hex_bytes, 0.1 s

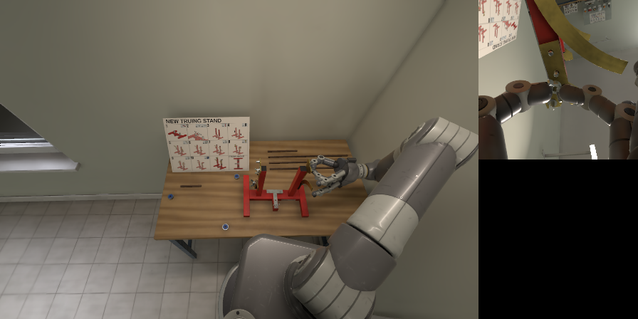R 295 714 421, -100 0 3, -3 -27 -96, 7, tips 0 -19 159, 30 99 175, 0 11 161, -30 100 175. Base. Camera 982, 0 83 55, 100 0 0

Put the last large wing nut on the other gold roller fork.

82A80280280981E802FFF800800800800800800800800800800800800800800800
